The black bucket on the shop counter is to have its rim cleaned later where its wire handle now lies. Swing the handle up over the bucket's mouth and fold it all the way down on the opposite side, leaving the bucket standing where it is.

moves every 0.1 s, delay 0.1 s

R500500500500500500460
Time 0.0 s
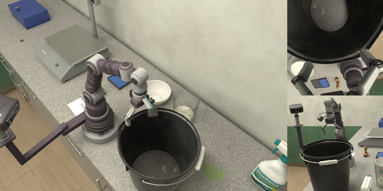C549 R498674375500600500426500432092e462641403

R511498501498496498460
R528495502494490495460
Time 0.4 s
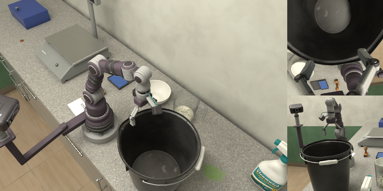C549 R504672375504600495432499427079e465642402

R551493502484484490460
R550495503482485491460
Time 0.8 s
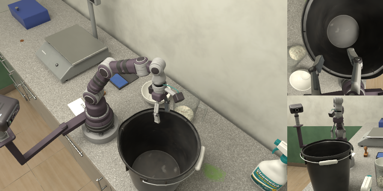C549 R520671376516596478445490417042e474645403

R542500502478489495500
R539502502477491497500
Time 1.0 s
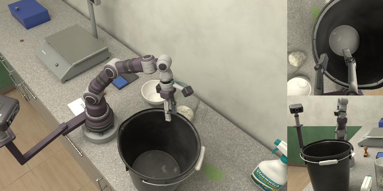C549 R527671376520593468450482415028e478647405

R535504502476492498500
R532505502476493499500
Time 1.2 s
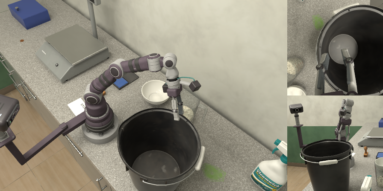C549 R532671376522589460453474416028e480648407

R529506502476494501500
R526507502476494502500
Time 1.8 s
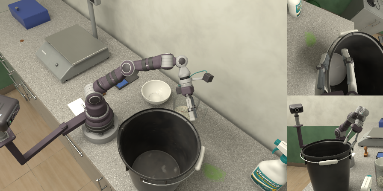C549 R545676377524565428463438431028e489659418

R514512501477497508500e514525510
R511513501477498508500e513526505
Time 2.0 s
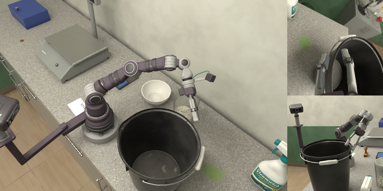C549 R548677377522556420467427440028e492663420

R510514501478498509500e512526501
R508515501478498510500e512526498
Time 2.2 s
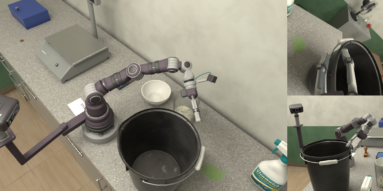C549 R549680378521546414471419450028e494667421

R507515501479498511500e511526494
R505515500479498512500e509525492
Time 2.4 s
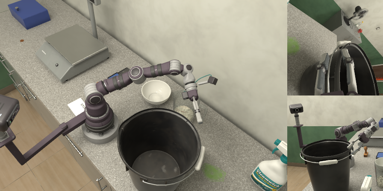C549 R550681378520538410475413457028e495669420

R504516500479498513500
R504516500479498513500
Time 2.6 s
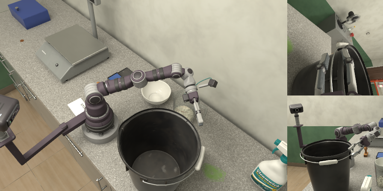C549 R551685378518526405483406471028e497676419

R503516501480498513500
R502516501480498514500
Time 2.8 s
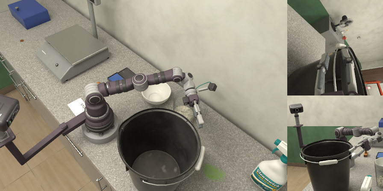C549 R552687378518516403491402482028e498680419

R501513501484498512500
hold
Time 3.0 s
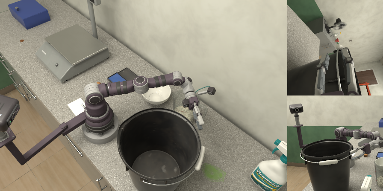C549 R552689378518509402497400491028e498681419

R500504500
hold
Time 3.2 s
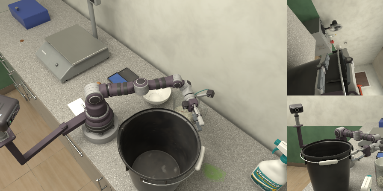C549 R552691378518504402501400496028e498684419

hold
hold
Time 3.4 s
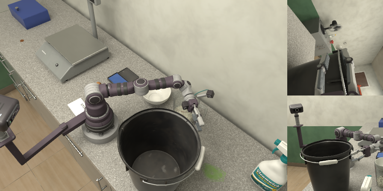C549 R552691378518504402501400496028e498684419

R495499496499503501492
R490498493499505502486
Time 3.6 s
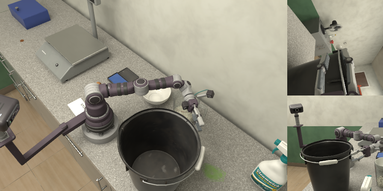C549 R552691378518504402502400497028e498684419

R488498491498507503500
R489497492498506502483
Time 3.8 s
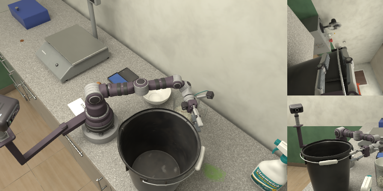C549 R550690376514503401503400497021e498684418

R493494494498504498500
R496489497497503492500
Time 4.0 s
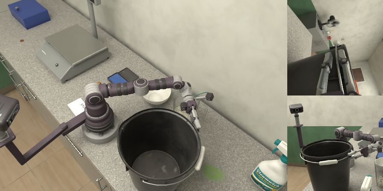C549 R549690375511502401503400499010e498684418

R498485499495502486500
R498483500494501482500
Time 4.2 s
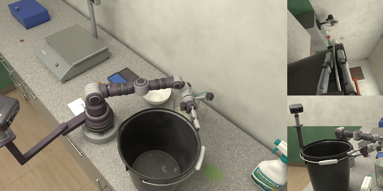C549 R548688375511500401499400500010e498683418

R497482501494501479500
R497483501495500477500
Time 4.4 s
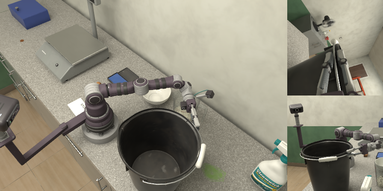C549 R548685375510496401489401503010e498683418

R497485501497501476500
R497486501498500476496
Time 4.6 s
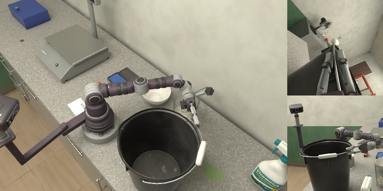C549 R547682375508491401472404506010e498683419

R496488502499500476500
R496488502500500475500e499495500
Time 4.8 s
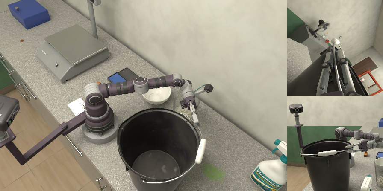C549 R547680375507490401459409507006e498682420

R495488502501500475500
R495489502502500475500
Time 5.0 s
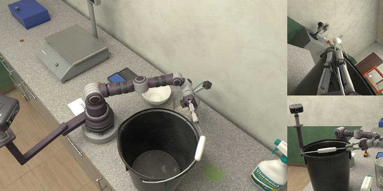C549 R546678376505489401447416506004e498681420

R494489502503501476497e499492497
R494489502504501476500e499491497
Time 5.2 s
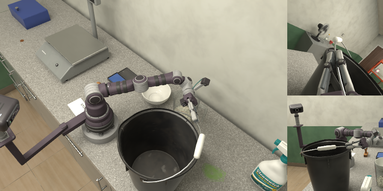C549 R545676376504490401436424505004e498680420

R494489502505501476500
R493490502505501476500
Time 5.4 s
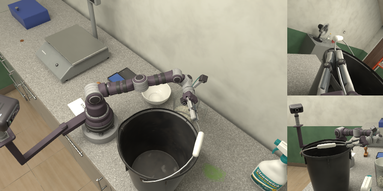C549 R544674377502493400426433503004e498678419

R493490502507501477500e498489500
R492490502508502477500e497487498
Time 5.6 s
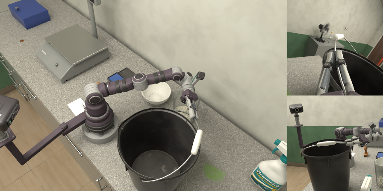C549 R543673377501496400418443502004e497677420

R492490503509502478500e497486498
R491490503510502478500e496485500
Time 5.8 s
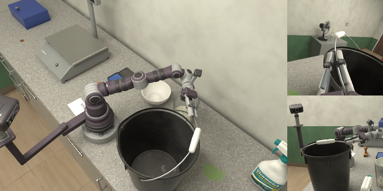C549 R542671377500501400411454499004e497675419

R491490503512502479500e495483500
R490490503514503480500e494482498
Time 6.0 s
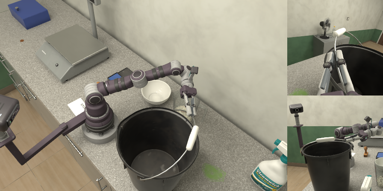C549 R540669378500507400406466498004e496672419

R490490503516503482500e493481498
R489491503516503483500e492480497
